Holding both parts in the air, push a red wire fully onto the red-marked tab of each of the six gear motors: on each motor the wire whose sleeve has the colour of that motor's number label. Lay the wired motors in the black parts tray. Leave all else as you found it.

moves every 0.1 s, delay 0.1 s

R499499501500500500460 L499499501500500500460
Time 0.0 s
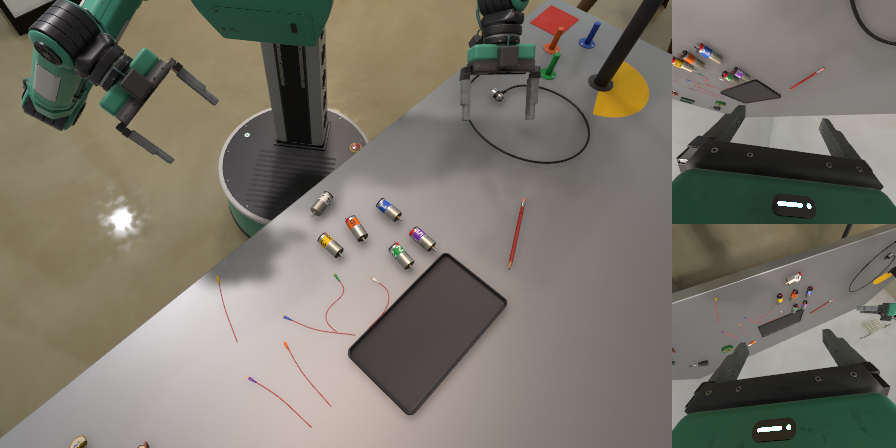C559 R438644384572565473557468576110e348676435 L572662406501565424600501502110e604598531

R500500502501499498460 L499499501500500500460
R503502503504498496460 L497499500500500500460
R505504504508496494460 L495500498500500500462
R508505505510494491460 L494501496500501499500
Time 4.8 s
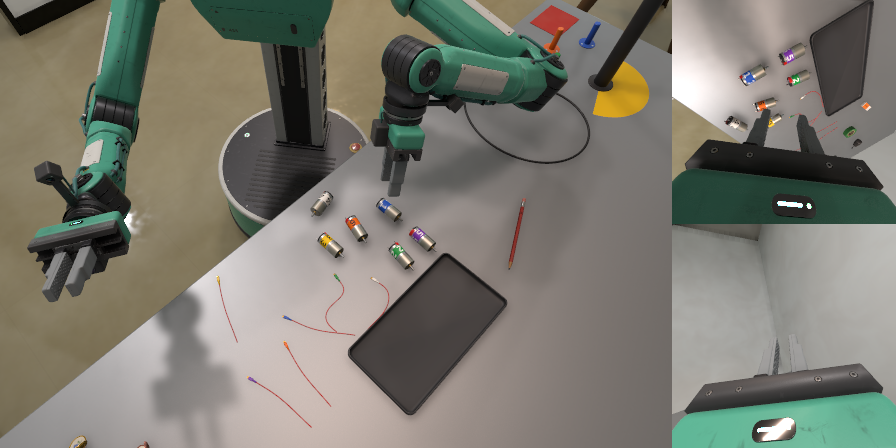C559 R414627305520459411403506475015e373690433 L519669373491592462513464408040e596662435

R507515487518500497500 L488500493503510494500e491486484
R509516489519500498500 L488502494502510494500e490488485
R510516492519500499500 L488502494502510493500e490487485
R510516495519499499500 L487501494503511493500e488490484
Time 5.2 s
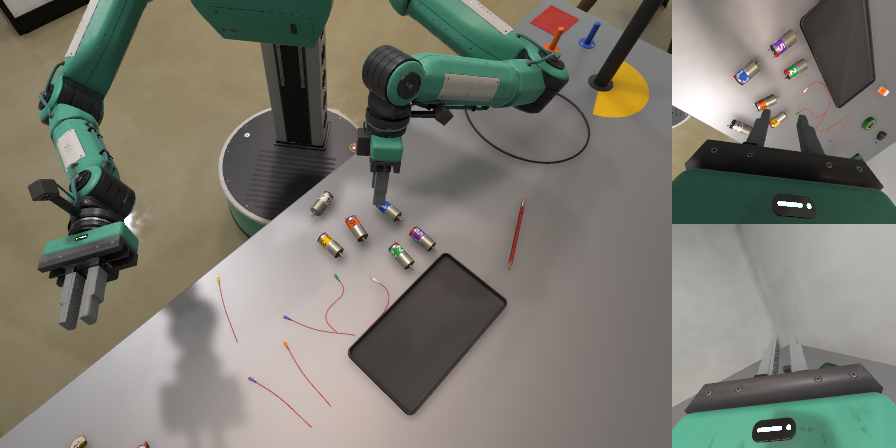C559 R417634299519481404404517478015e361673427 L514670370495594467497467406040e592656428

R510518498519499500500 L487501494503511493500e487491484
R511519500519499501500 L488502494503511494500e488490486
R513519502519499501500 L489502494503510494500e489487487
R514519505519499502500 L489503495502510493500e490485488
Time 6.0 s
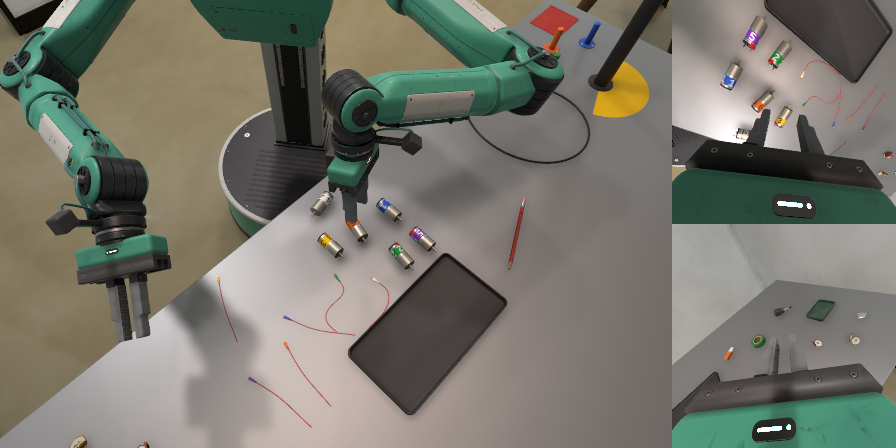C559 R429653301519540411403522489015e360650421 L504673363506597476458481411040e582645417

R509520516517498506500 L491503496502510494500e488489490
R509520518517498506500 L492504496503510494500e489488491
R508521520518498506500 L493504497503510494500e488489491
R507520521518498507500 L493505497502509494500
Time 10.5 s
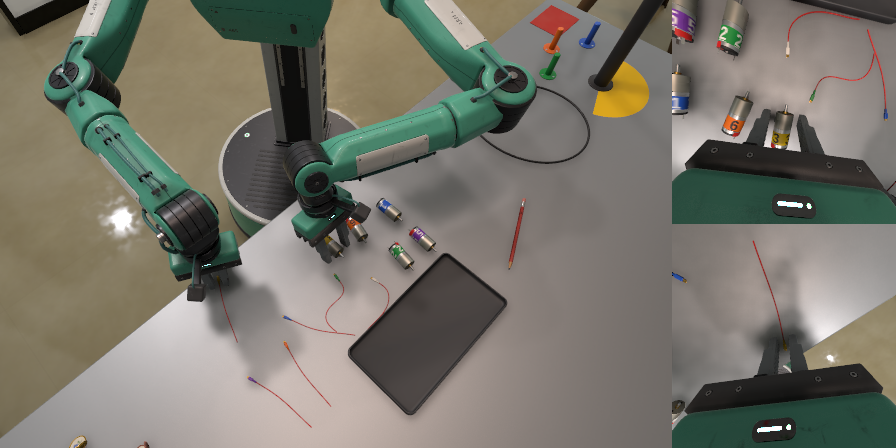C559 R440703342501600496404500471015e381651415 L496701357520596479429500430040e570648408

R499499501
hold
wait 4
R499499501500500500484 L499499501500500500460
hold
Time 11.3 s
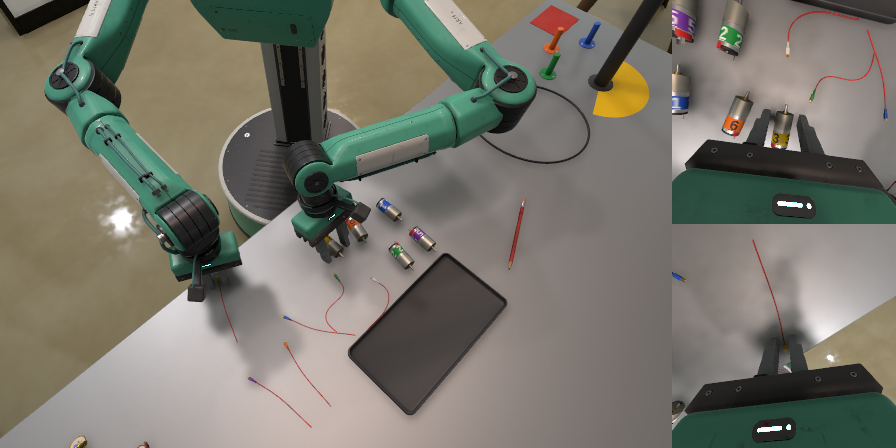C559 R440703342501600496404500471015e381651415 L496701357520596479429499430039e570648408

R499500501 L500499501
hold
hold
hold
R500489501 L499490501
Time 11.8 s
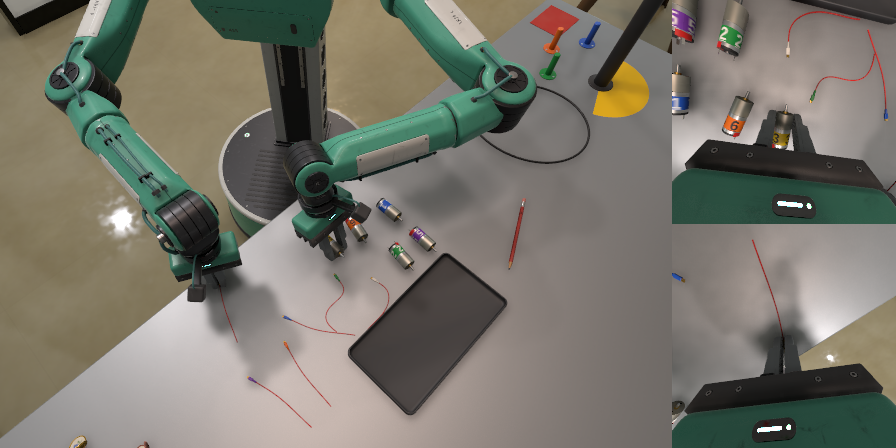C559 R440703341501600496404500471004e381651415 L496701357520596479429499430024e570648408

R502478502499499499500 L499481500
R506468504497494497500 L499475500501502503500
R508465506495489496500 L499474500503504507500
R510469506493486495500 L500477498503505509500
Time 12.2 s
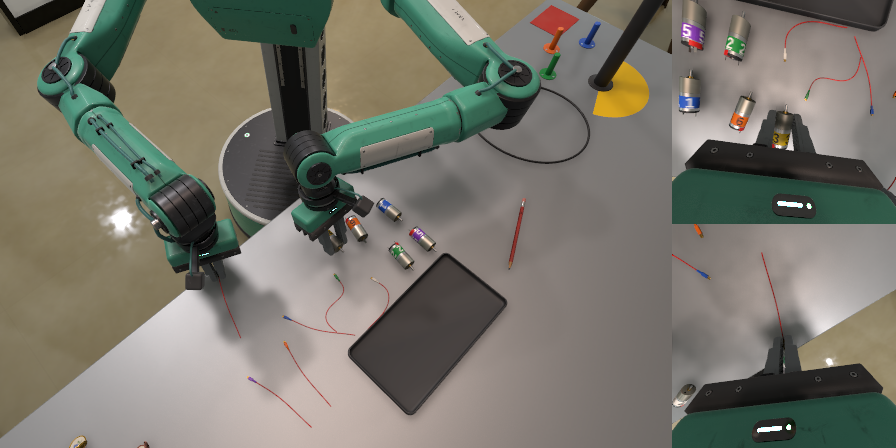C559 R442693342504600493406501465004e379648415 L496694357516597480427498431024e570645408

R510477506492485495500 L501484498503506509500
R509481506492485494500 L501487498503506509500
R509481506492485494500 L502489498504506509500
R509483507492485494500e489499502 L502490498504506509500
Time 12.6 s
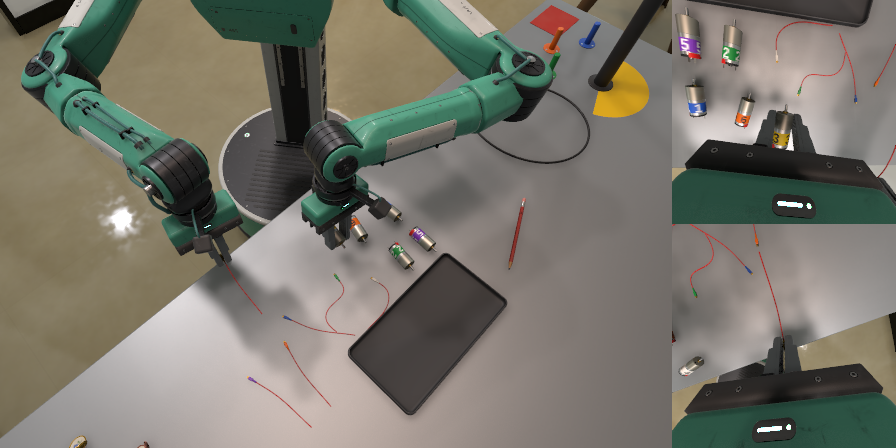C559 R447682344514597483417503445004e373646416 L496687356501599485422491438024e575643411

R510484508492485494500e488499503 L503491497503506509500
R511484508492484494500 L503492496503506509500
R511484508492484495500 L504493496504506509500
R512486509492485495500 L504493496504505509500
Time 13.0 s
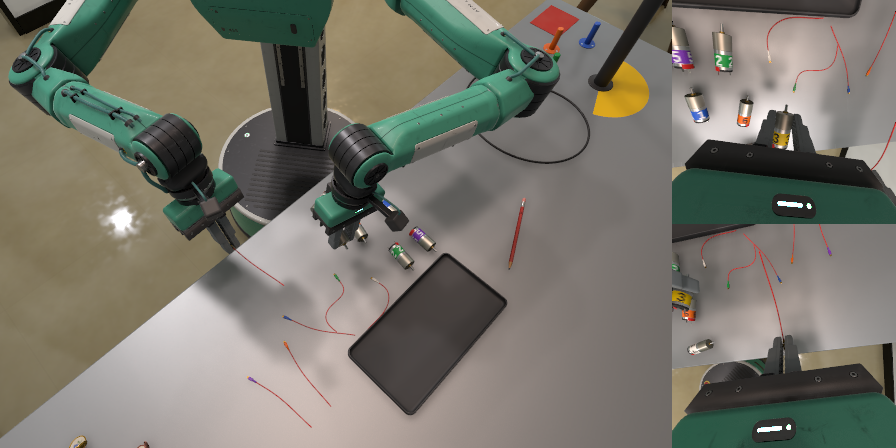C559 R451676347526594477430501428004e367646418 L498684354487599490419484444024e579644414

R513487510492485494500 L504494496503505508500
R514487510492485494500 L503495496503506509500
R515487510492484494500 L502496495503506509500
R517488510493484494500 L501496495503506509500
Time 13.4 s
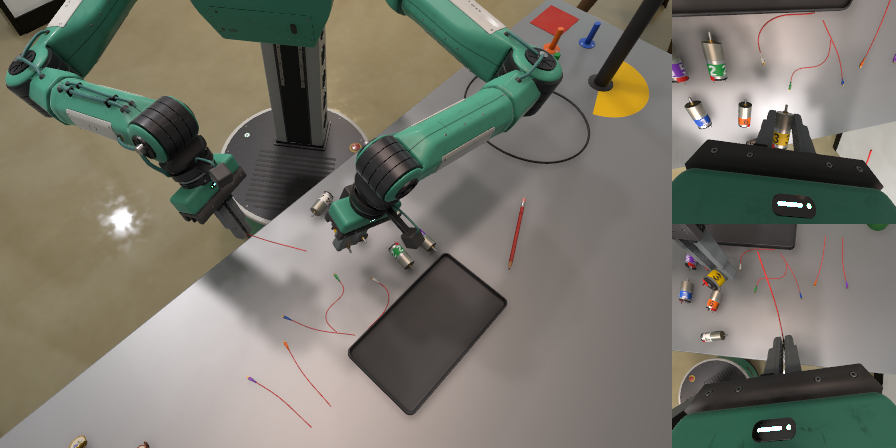C559 R458670351541587473451495413004e364648419 L500682351472596498417475451024e582645416

R518490510493485494500 L500497495504506509500
R520491510492485494500 L498497496504506509500
R521491510492485495500 L497497496503506509500
R522492510492485495500 L496497497503505509500
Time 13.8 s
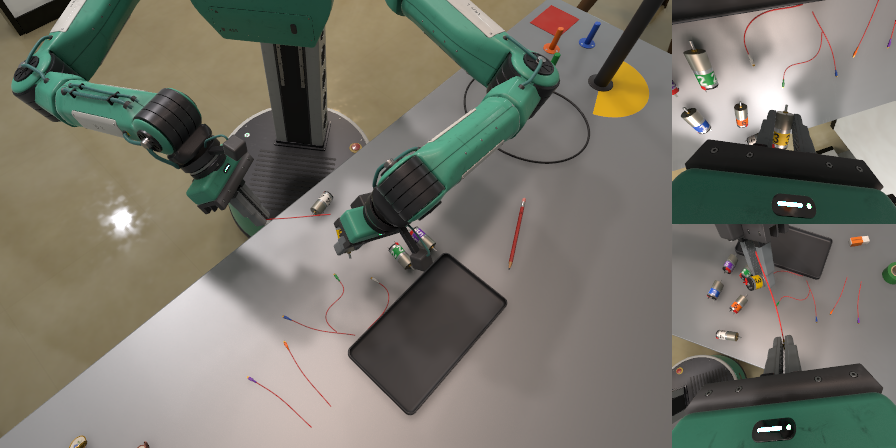C559 R467666355555580474473488405004e364651419 L500681349459591507417465457024e581648416

R523493509492485494500 L496497497504505509500
R524495508492485494500 L494498497504506509500
R524496507492485494500 L493498498503506509500
R524496506492484494500 L494498499503506509500
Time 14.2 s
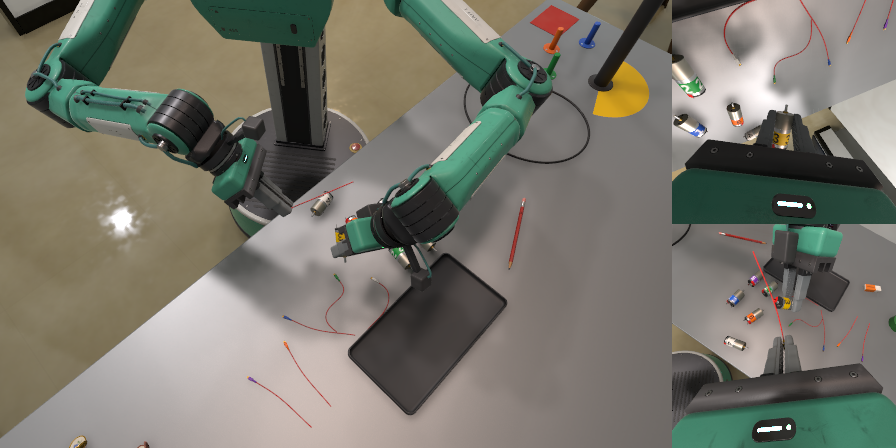C559 R477663358566572479494477403004e368655419 L498680347447583516419456462024e579651415

R524496506492485494500e515508498 L494498499503506508500
R523498506492485494500 L493498500503506508500
R522499505491485494500 L494498500504506509500
R521499504491485494500 L495498500504506509500
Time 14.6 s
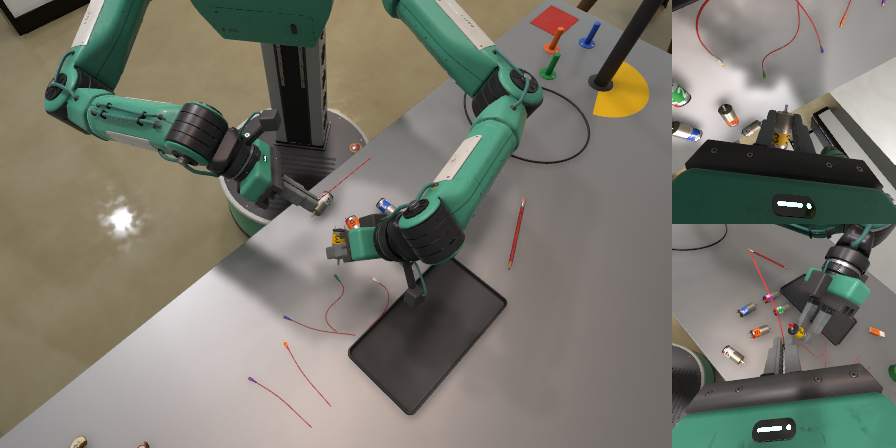C559 R488662360576563488514465407004e375659418 L495680346439575525422447467024e575654413

R519500504492485494500 L496498501504506509500
R518501504492485494500 L497498501503505509500
R517501504492485495500 L497499501503505509500
R517503504492485495500 L498498501503506508500
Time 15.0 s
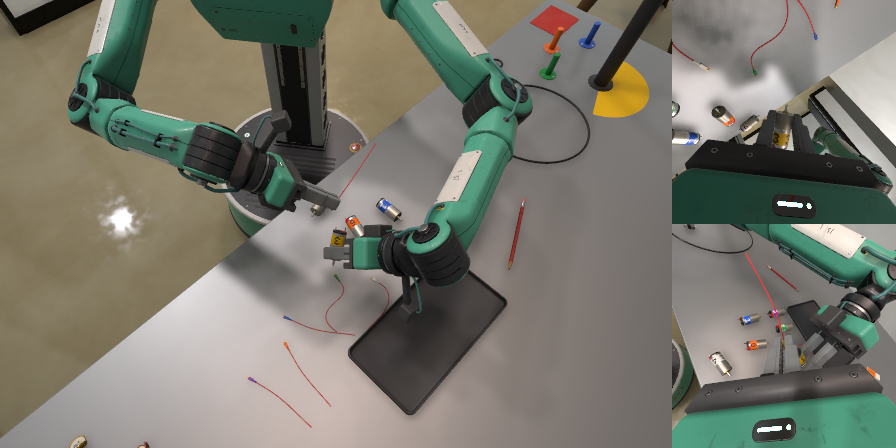C559 R497663361583555499531452418004e383664418 L494680346432564535427438470024e571657411

R517505503493487495500 L499497502503505508500
R515506501495492497500 L499497503503503505500
R512507500498496499500 L501497503501502502500
R506504500 L500497503
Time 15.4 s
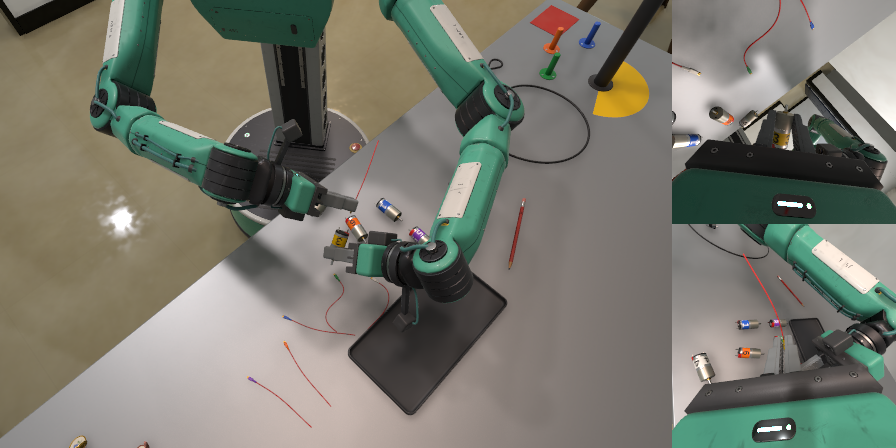C559 R504666361586551508540443429004e392666418 L494679346428555542432433472024e568659410

L499498502500500500500
hold
hold
R498499499499500499500
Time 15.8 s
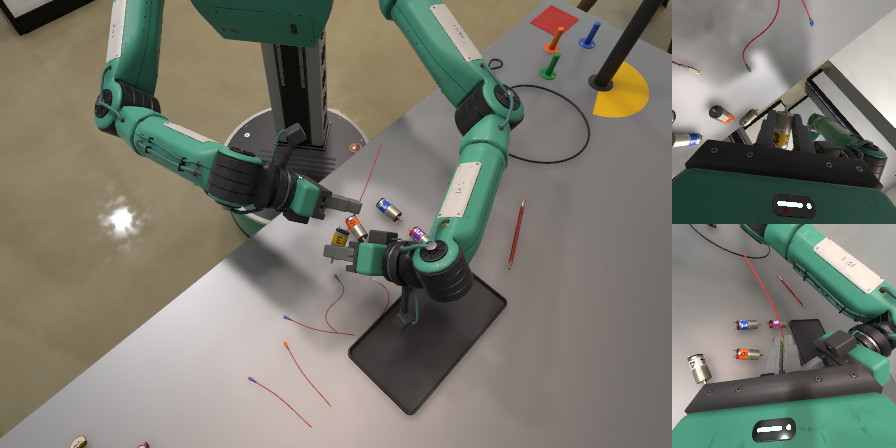C559 R505667361586551509541443429004e394666418 L494679346428555542432433472024e568659410

R497500497499499499500
R496501496500499499500
R496502495500499498500
R496503495
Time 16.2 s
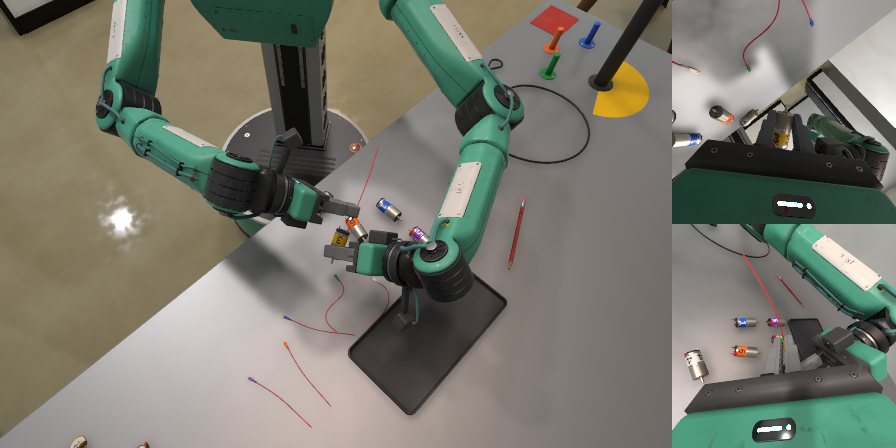C559 R504667359586549509541442430004e395667418 L494679346428555542432433472024e568659410

R496503495
R496503496
R497502497
R498501498
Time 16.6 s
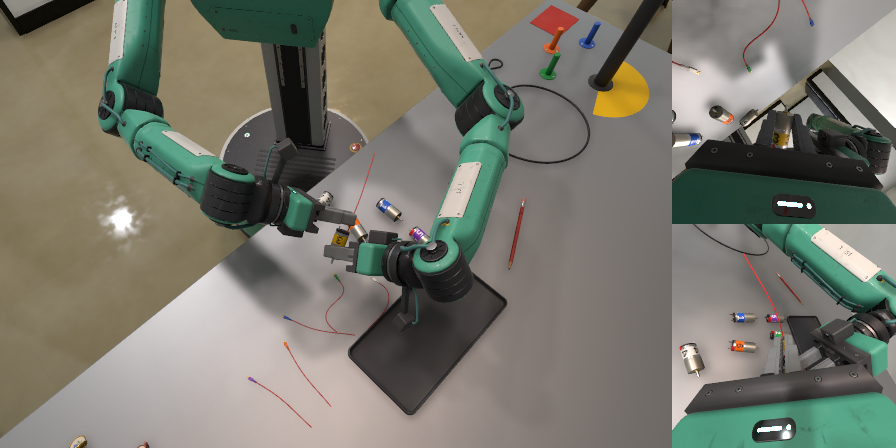C559 R503669357587549510540441430004e395667418 L494679346428555542432433472024e568659410

R498501499500500500500
hold
hold
hold
R498502498
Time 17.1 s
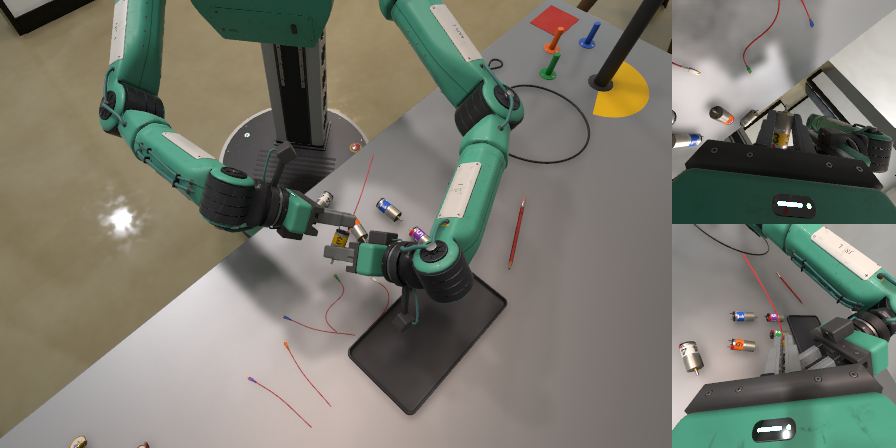C559 R503670356587548510541442430004e396667418 L494679346428555542432433472024e568659410

R497504496499501501500
R496505494499502502500
R495505493
R495506493498502502500
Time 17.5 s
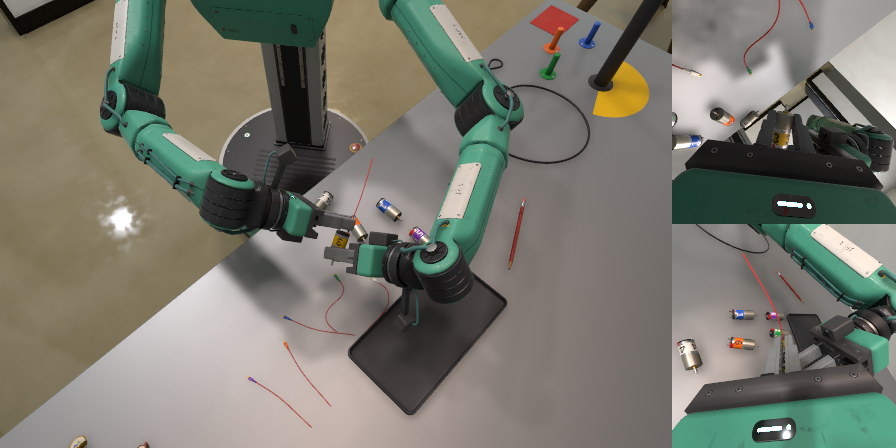C559 R502670355587549510541442430004e396667418 L494679346428556542432432472024e568659410

R494506493
R495505494499502502500
R494506494499503502500
hold
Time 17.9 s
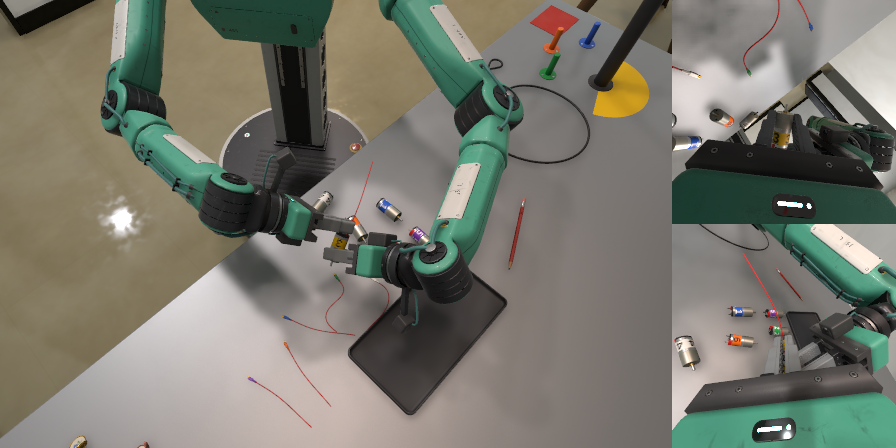C559 R502671354586549510541442430004e397667418 L494680346428556541432432472024e568659410

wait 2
R496502498499501501500
R497499501500501501500
R499497503500501500500e498497499
R499496504500500500500
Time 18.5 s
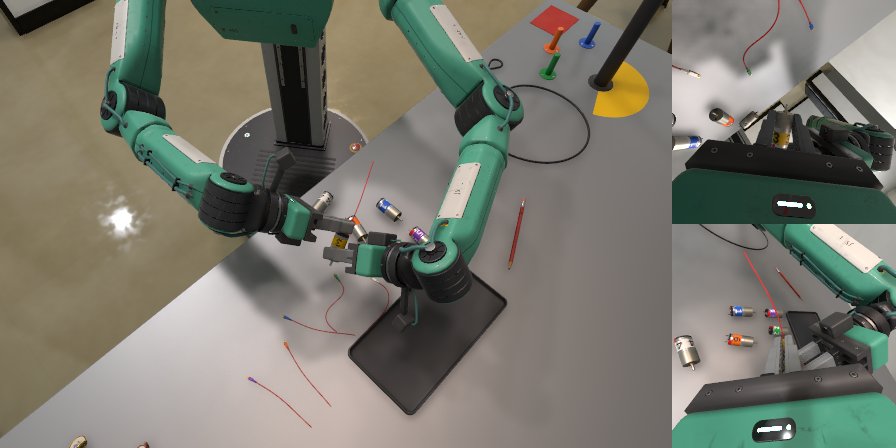C559 R502671354587549509541441430004e396667418 L494680346428556542432432472024e568660410

R499497504500499500500
R500497504501499499500
hold
R500498504
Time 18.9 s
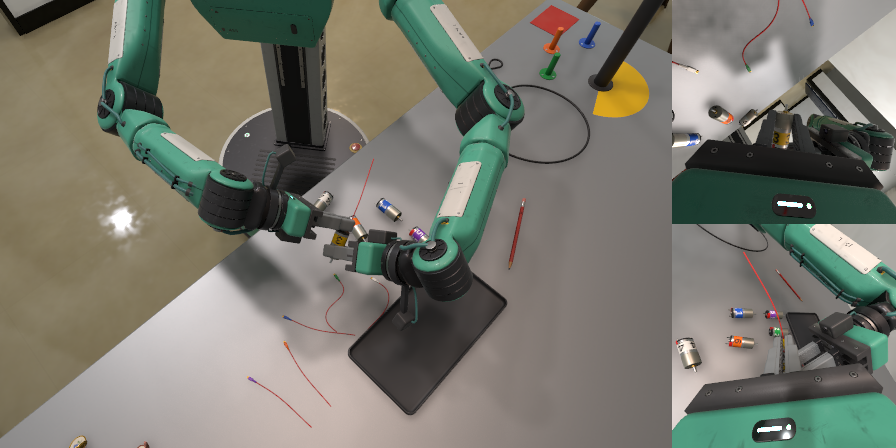C559 R502670355587549509540441430004e396667418 L494679347428555542432433472024e568659410

hold
R500498504500499500500
R500498503500499500516
R499499503
R499500501
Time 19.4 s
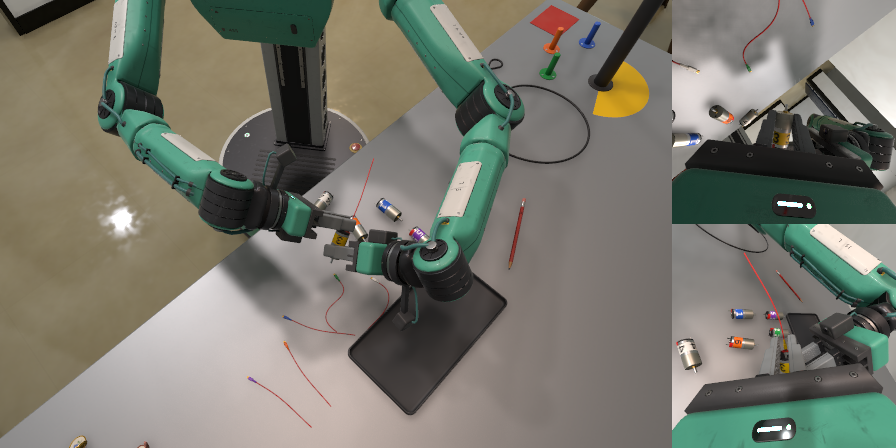C559 R502670355587549510541441430020e396667418 L494679347428555542432433472024e568659410

hold
R499498501
hold
hold
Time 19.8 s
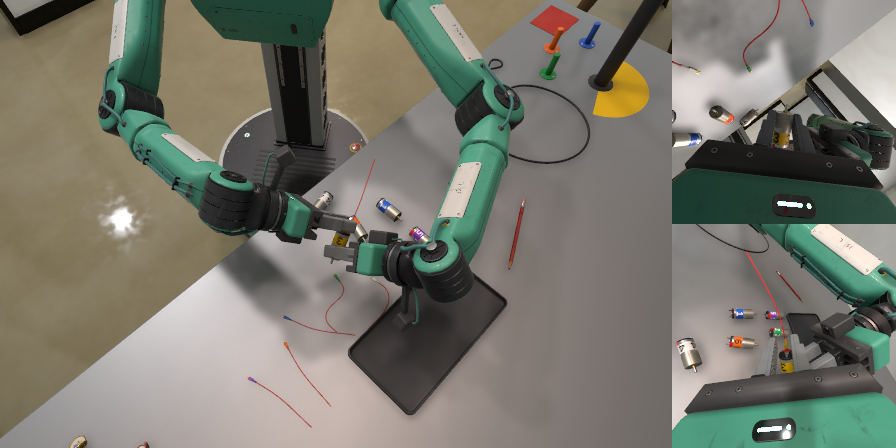C559 R502671355587549510541442430020e396667418 L494679346428555542432433472024e568659410

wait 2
R492495500500501500500 L504498501
R485492499501503500500 L509497500499499498500
R484492498504508501500 L510495496497495493500
R486493497506513502500 L510495493496493489500
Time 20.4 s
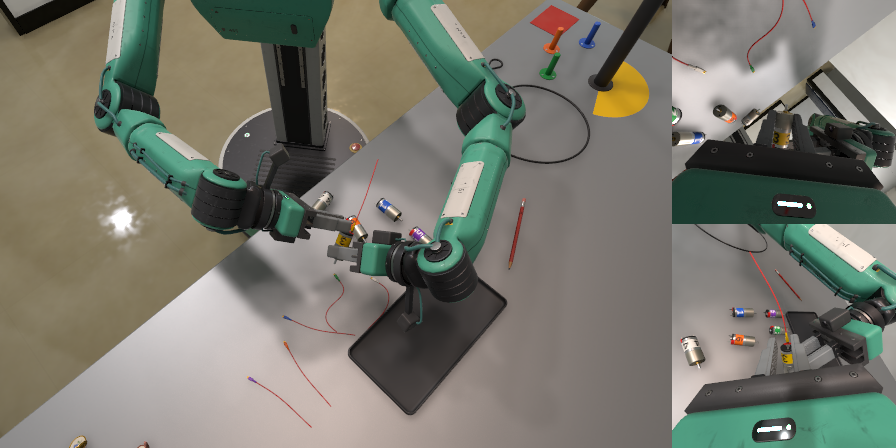C559 R499669354587549508539442429020e393667418 L496679346429556542431433472024e569659410

R488495496507515503500 L511495491495492488500
R489497495508516503500 L510497489495492488500
R490498493508516502500 L511497486495492488500
R490498492507516502500e488493499 L510497484495492488500
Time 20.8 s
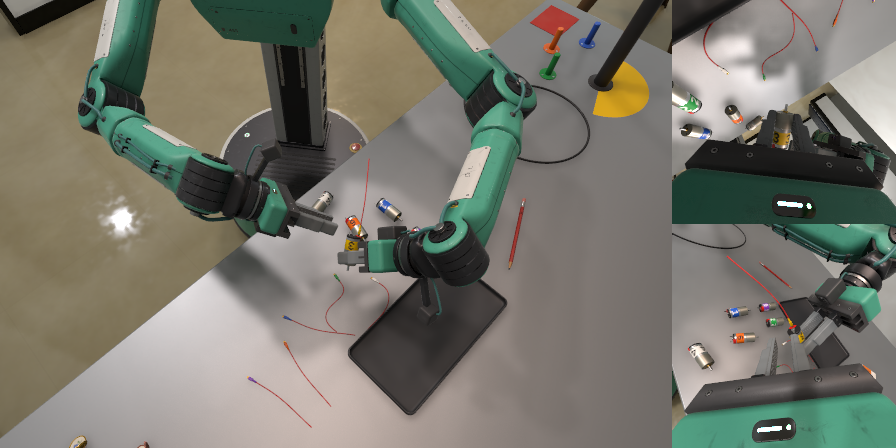C559 R494667352585552495524452416020e385666418 L501677342435571529424444468024e572654411

R490499492507516503500 L511497481495492487500
R490500491508516503500 L512498480495492487500
R491501489508516502500 L513498479495492488500
R491502487508517503500 L514499477494492488500
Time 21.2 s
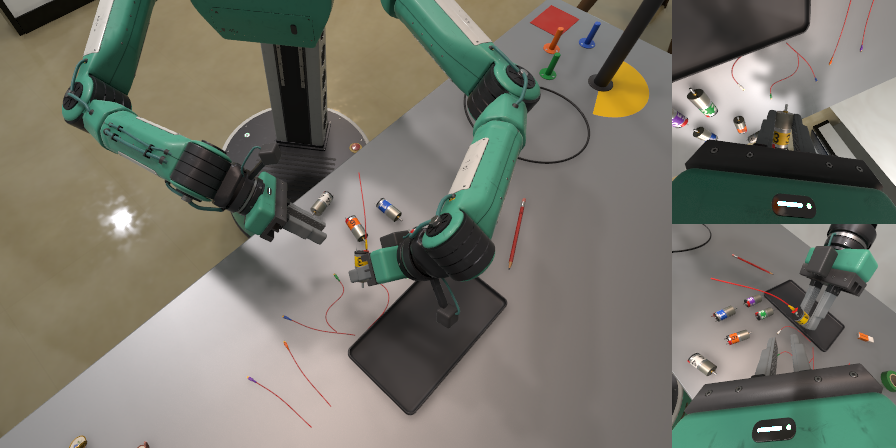C559 R490667348580557481504463407020e380663418 L506677333447583517419456462024e571648409

R490503486507516503500 L514501475494492488500
R490504485507516503500 L513501475495492487500
R490505484508517502500 L513501475495492487500
R491506484507516502500 L513502475495492488500
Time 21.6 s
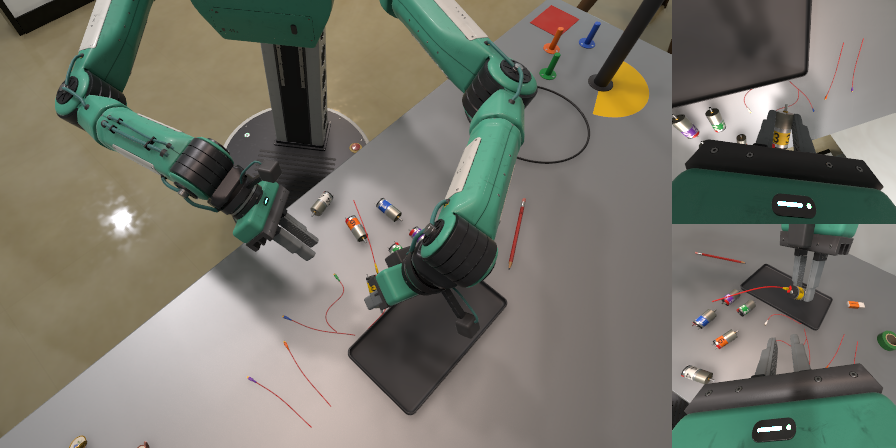C559 R486670341571563469481475405020e380659417 L513678321463593504417469455024e566642406

R491508483507516503500 L514503475494491488500
R491508482508516503500 L512504476494492487500
R491508481508516503500e514487496 L512505478495492487500
R491509481507516503500 L510506479495492488500
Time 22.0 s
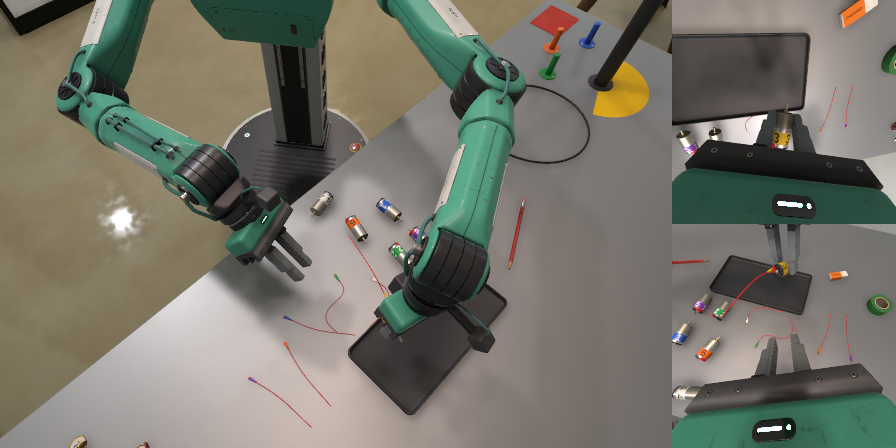C559 R482673333560570461459485410020e383656416 L519680310481598493418480446024e559638402

R491510481507516503500 L509506481494492488500
R492511482507517503500 L509506483494492487500
R492512483507517503500 L508507486495492487500
R493513483507516503500 L506508488495492488500
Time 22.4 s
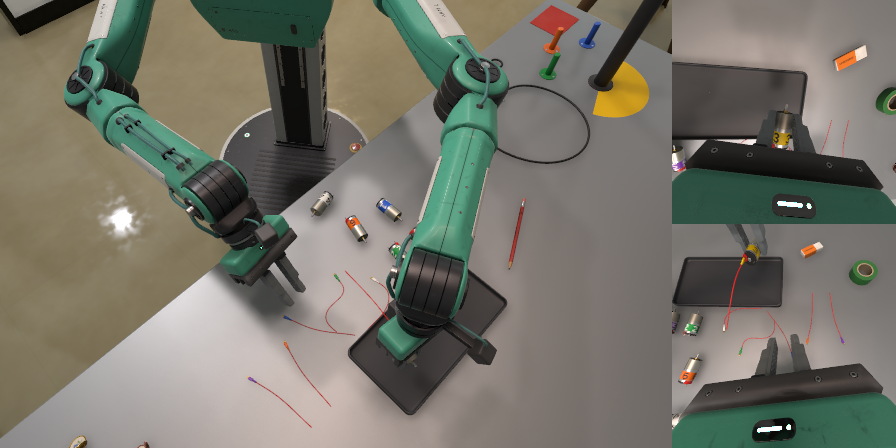C559 R479678324546577457438493422020e390651414 L524683301501599484423491437024e551636399

R494514484508516503500 L504508490495493489500
R494514485507516503500 L504509492496494491500
R494517486506514502500 L502510495498496494500
R495519488505511502500 L502511498499498496500
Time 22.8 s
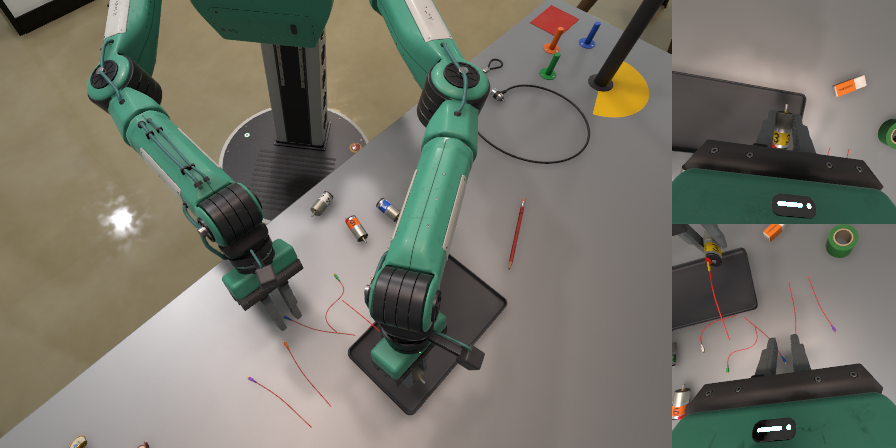C559 R476685315532584457421498439020e403648414 L526688295519596479429498429024e543636397

R497517493502506501500 L500510500
R498512498500502501500 L500507501
R497506500
R499500502
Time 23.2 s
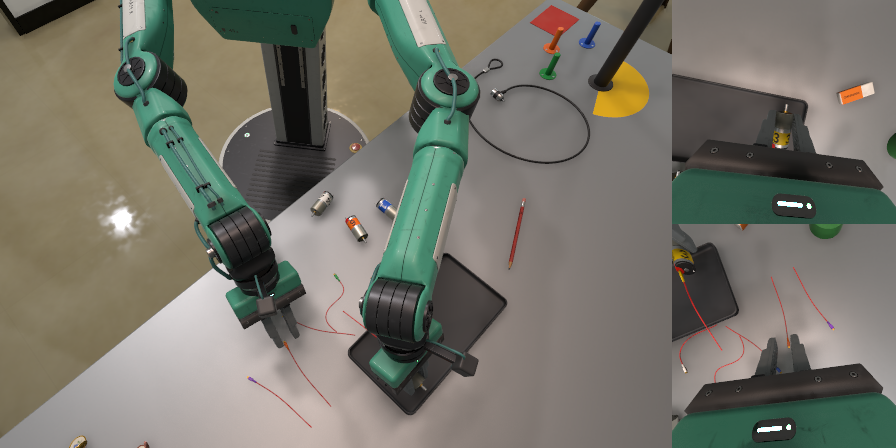C559 R475694311526587458415500447020e413647415 L527693294522595479430500428024e541639396

hold
hold
hold
hold
R498499503 L499498503
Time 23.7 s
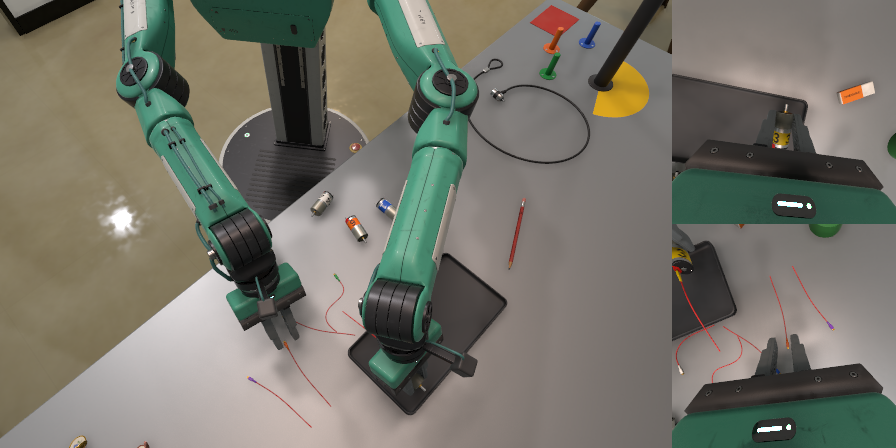C559 R475694311526587458415499447020e414647415 L527693294522595479430500428024e541639396

R498498504
hold
hold
hold
L499502501498501499500
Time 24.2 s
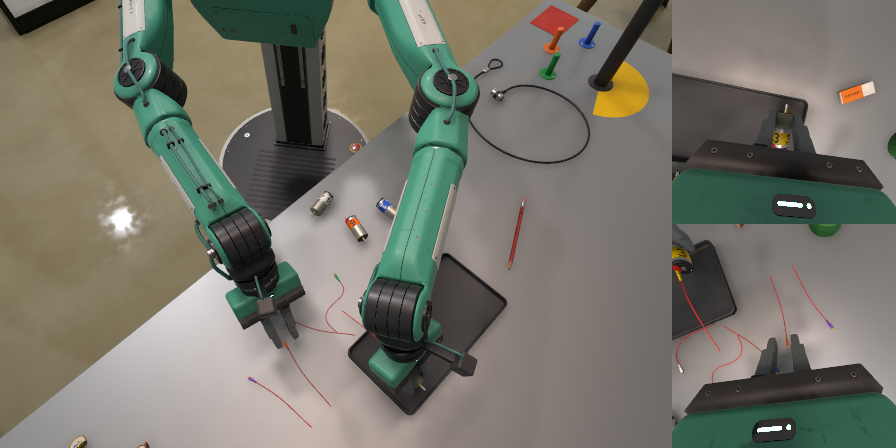C559 R475694311526587458415499447020e413648415 L527693294522595479430500428024e541639396

L498505500497502498500
L498509500
L498512501
L499512502
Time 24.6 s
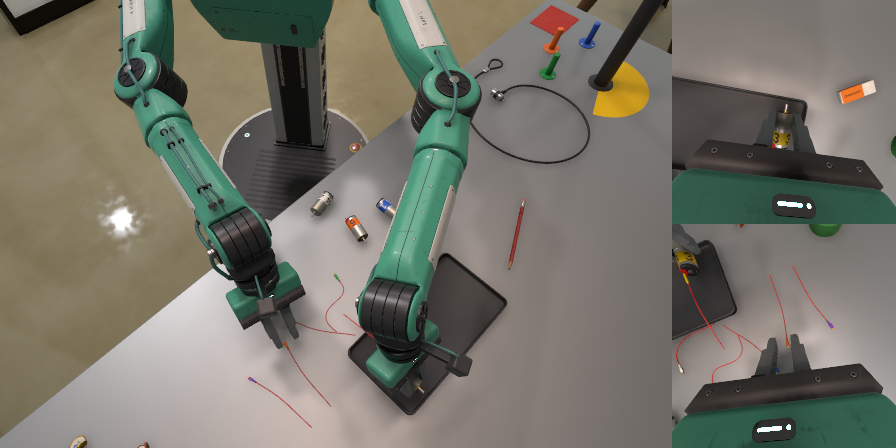C559 R475694311526587458415499447020e413648415 L527695293523594476429499429024e542640396

L500509502
L500505502
L499502502
L499500502
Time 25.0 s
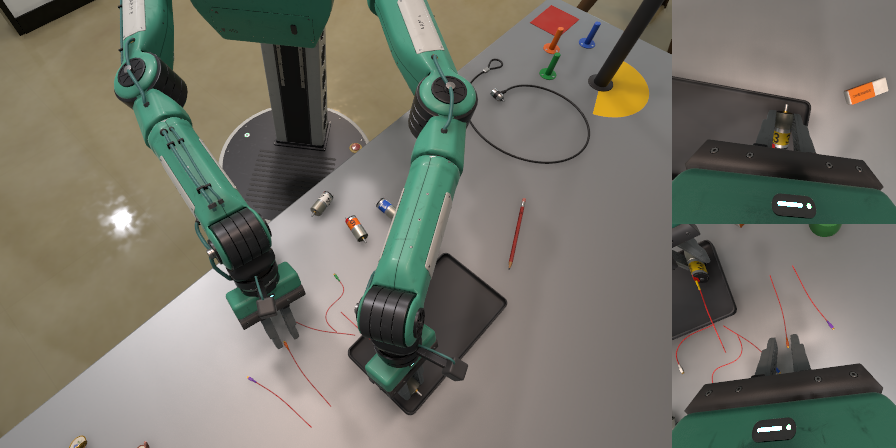C559 R475694311526587458415499447020e413648415 L526700293523594476429499429024e541643396

hold
hold
L499500502500501499510
L499499502500501499507
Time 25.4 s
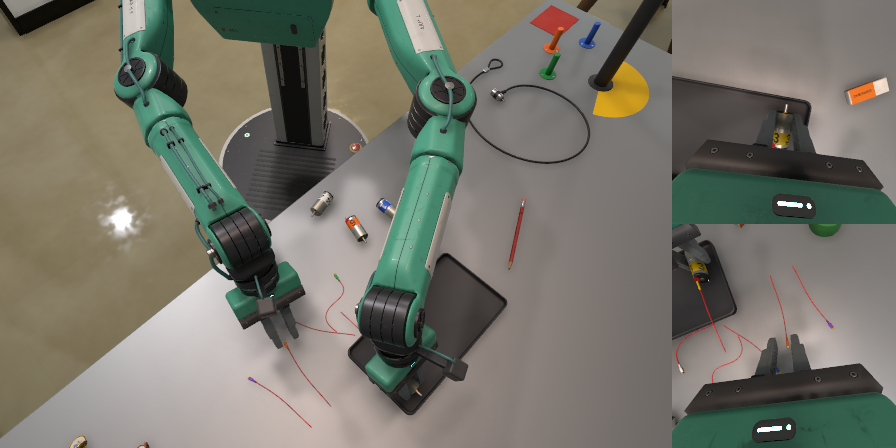C559 R475694311526587458415499447020e413648415 L526701293523594476429499429024e541643396

L499499502500500500500
hold
hold
hold
hold
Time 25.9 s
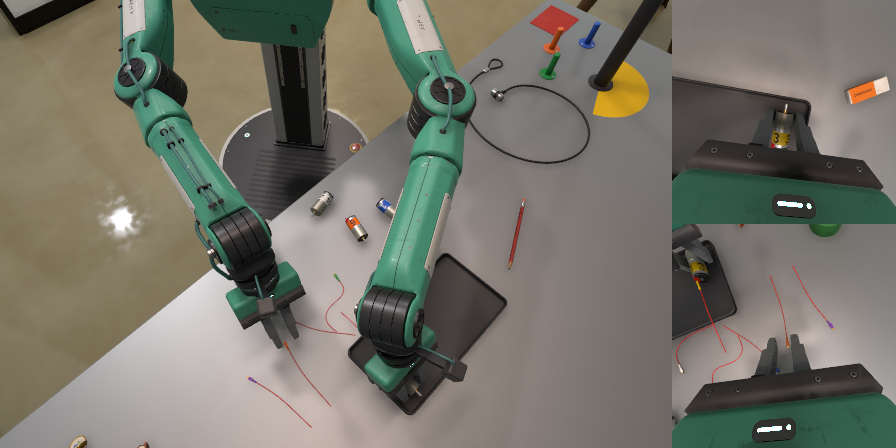C559 R475694311526587458415499447020e413648415 L526701293523594476429500430031e541643396

hold
L499488503
L499478506
L496470516498503502500
L493468528498506505500
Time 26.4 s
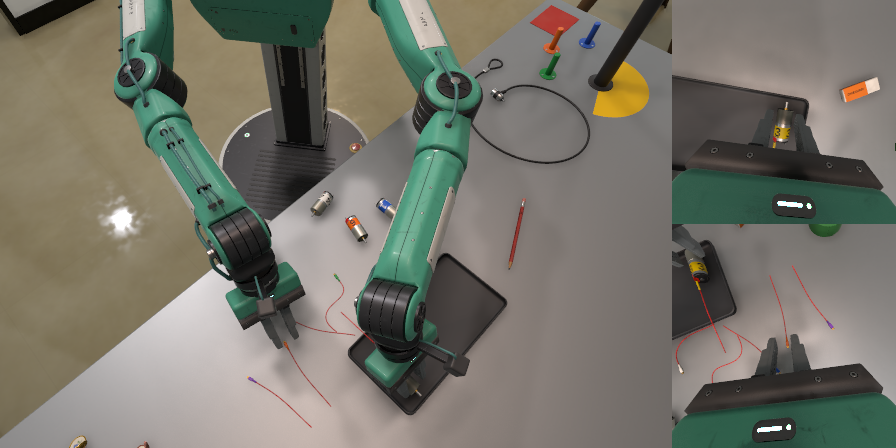C559 R475694311526587458415499447020e413648415 L526695295523594475428499430031e543640396

L491473539498507506500
L488481545498506506500
L487488548498506506500
L486492550498505505500
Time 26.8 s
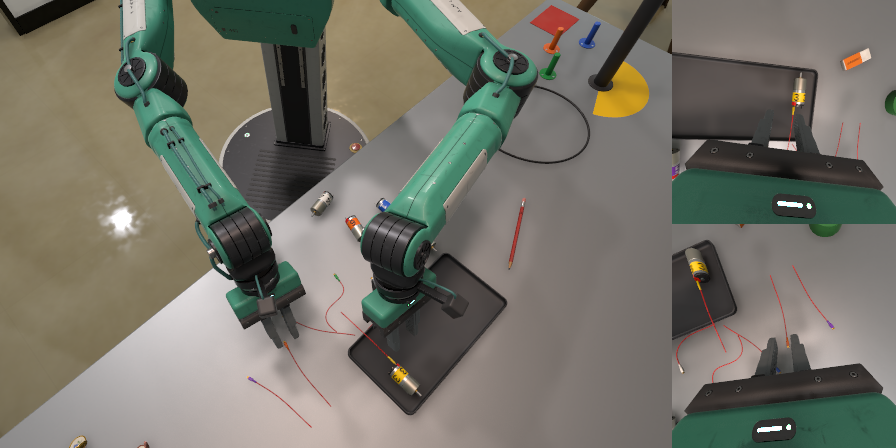C559 R475694311526587458415499447020e413648415 L522684312512594470422490438031e565637405

R499499502 L486496551499505504500e532500521
L486498550499505504500
L486500551499504504500
L487502551500504504500
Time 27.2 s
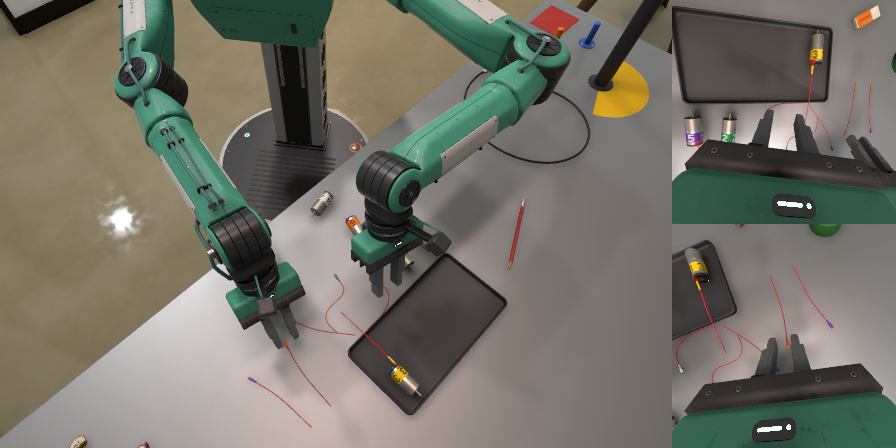C559 R475694311526587458415499447020e413648415 L516683333504594466419483444031e581637415

L487504550499505505500
L486506549499505505500
L487509548499505504500
L488511542499504503500
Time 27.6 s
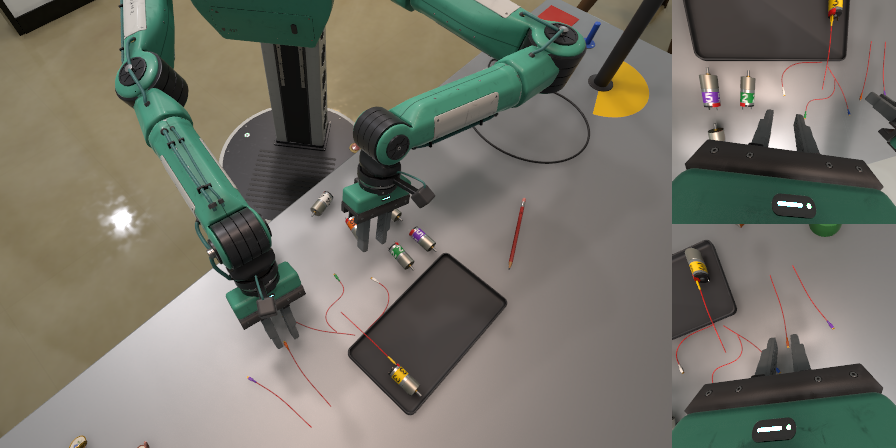C559 R475694311526587458415499447020e413648415 L511685355495593464416477451031e591639424

L492513530500502502500
L495512516
L497507507501501501500
hold
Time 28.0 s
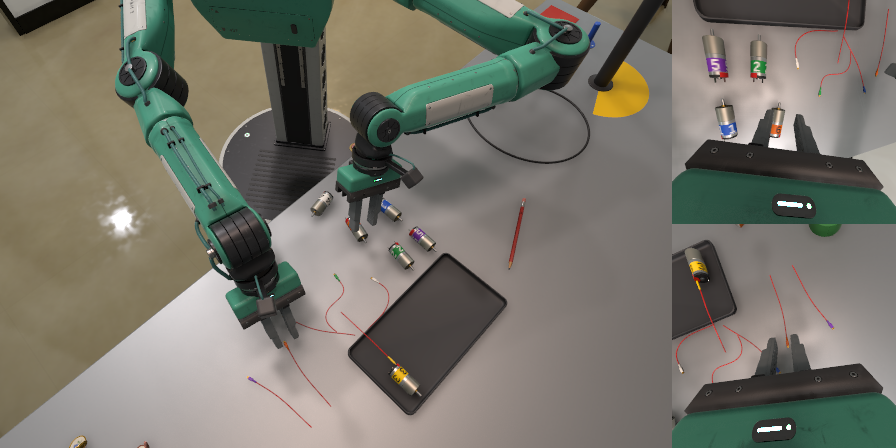C559 R475694311526587458415499447020e413648415 L508690366492593463415474453031e595642429

L499499502500500500500
hold
L499499501
hold
hold
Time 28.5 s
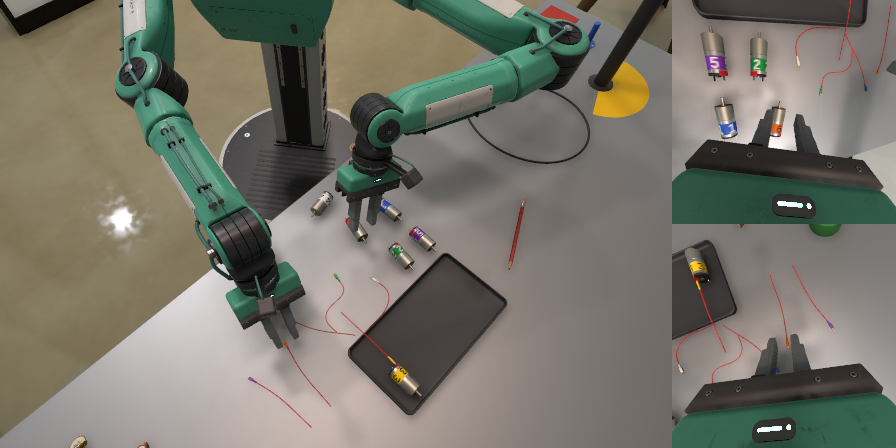C559 R475694311526587458415499447020e413648415 L508691366492593464415474453031e595642429

L500499500
hold
L499499500
hold
hold
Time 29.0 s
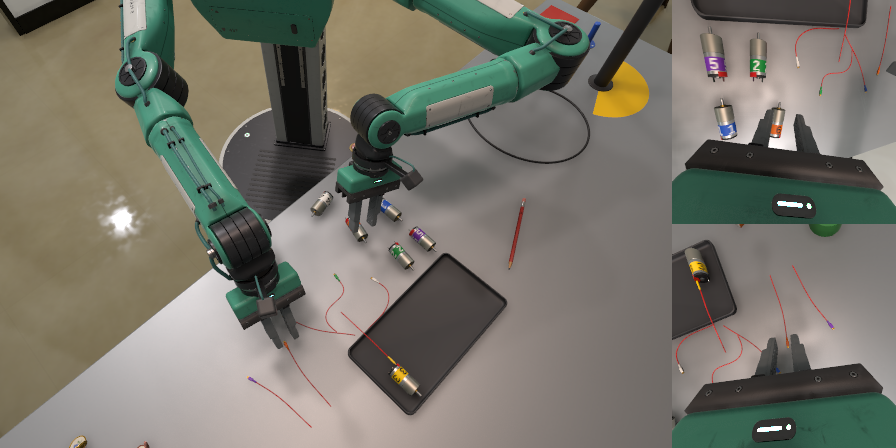C559 R475694311526587458415499447020e413648415 L508691366491593464415474454031e595642429

hold
R498502502500501499495 L500504501500500500505
R498507501 L499509501500501500500
R498511501 L499513501
R498512501500501500500 L499514501e499501499
